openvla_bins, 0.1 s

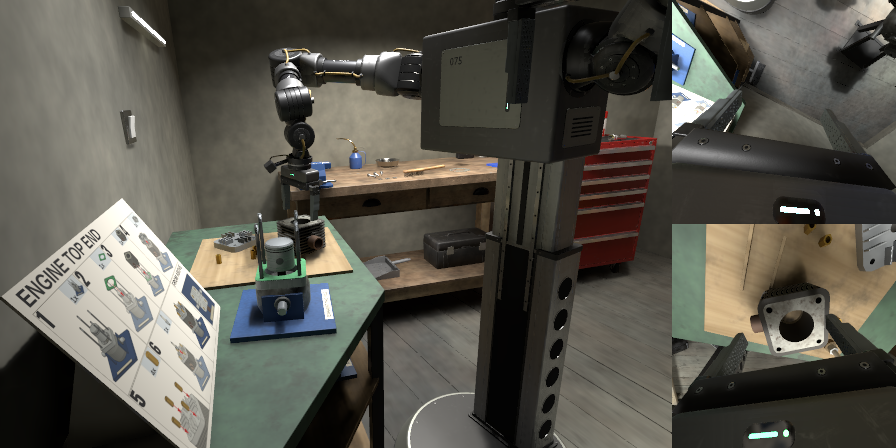R -101 -38 1101, -3 93 36, -70 -28 66, 110. L 210 -116 337, 4 95 30, 51 23 -83, 110. Base. Camera 425, -4 -95 -30

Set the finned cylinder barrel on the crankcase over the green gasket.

128 129 133 129 131 130 254 128 128 128 128 128 128 255 128 128 128
